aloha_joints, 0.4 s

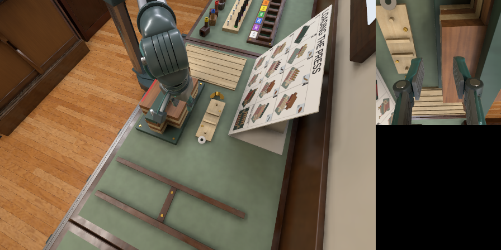R joints 32 92 215 216 6 -101 38, 786 -435 141, -7 18 -98, -94 -35 1, 36. Torso joints 641. Base. Camera 1015 -627 580, -34 30 -89, 73 69 -4
[0.563, 1.608, 0.215, 0.216, 0.112, -1.765, 0.665, 0.37, 0.641, 0.000, 0.000, 0.000]

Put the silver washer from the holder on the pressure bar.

[0.559, 1.526, 0.274, 0.275, 0.231, -1.826, 0.678, 0.37, 0.641, 0.000, 0.000, 0.000]
